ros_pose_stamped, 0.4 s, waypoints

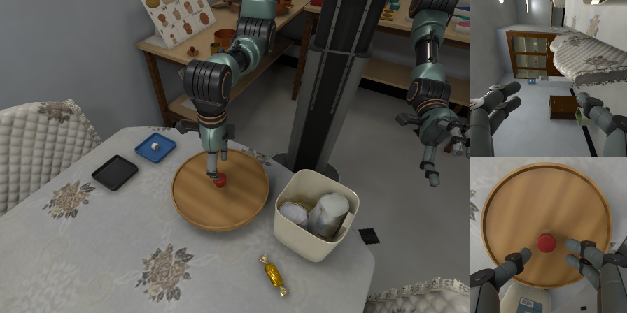R 487 -232 124, 0 0 -100, -98 -21 0, 45, tips 0 -32 146, 12 30 146, -12 30 146. L 417 232 220, 100 5 -4, -4 0 -100, 75, tips 0 47 145, 12 -46 147, -12 -46 147. Base. Camera 852 -51 611, -62 -23 -75, -33 94 -1
right_pose: {position: {x: 0.4874, y: -0.2323, z: 0.1240}, orientation: {x: -0.779, y: 0.627, z: 0.001, w: 0.001}}
right_gripper: {position: 0.0453}
right_thumb: {thumb_x: 0.0000, thumb_y: -0.0319, thumb_z: 0.1457}
right_index: {index_x: 0.0115, index_y: 0.0304, index_z: 0.1464}
right_middle: {middle_x: -0.0115, middle_y: 0.0304, middle_z: 0.1464}
left_pose: {position: {x: 0.4171, y: 0.2316, z: 0.2201}, orientation: {x: -0.521, y: 0.498, z: -0.478, w: 0.502}}
left_gripper: {position: 0.0755}
left_thumb: {thumb_x: 0.0000, thumb_y: 0.0470, thumb_z: 0.1452}
left_index: {index_x: 0.0115, index_y: -0.0456, index_z: 0.1467}
left_middle: {middle_x: -0.0115, middle_y: -0.0456, middle_z: 0.1467}
base: {forward: 0.0000, left: 0.0000, turn_left: 0.000}

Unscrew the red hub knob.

right_pose: {position: {x: 0.4886, y: -0.2308, z: 0.1172}, orientation: {x: -0.779, y: 0.627, z: 0.001, w: 0.001}}
right_gripper: {position: 0.0444}
right_thumb: {thumb_x: 0.0000, thumb_y: -0.0306, thumb_z: 0.1457}
right_index: {index_x: 0.0115, index_y: 0.0296, index_z: 0.1464}
right_middle: {middle_x: -0.0115, middle_y: 0.0296, middle_z: 0.1464}
left_pose: {position: {x: 0.4174, y: 0.2322, z: 0.2197}, orientation: {x: -0.521, y: 0.498, z: -0.478, w: 0.502}}
left_gripper: {position: 0.0756}
left_thumb: {thumb_x: 0.0000, thumb_y: 0.0470, thumb_z: 0.1451}
left_index: {index_x: 0.0115, index_y: -0.0456, index_z: 0.1465}
left_middle: {middle_x: -0.0115, middle_y: -0.0456, middle_z: 0.1465}
base: {forward: 0.0000, left: 0.0001, turn_left: 0.000}
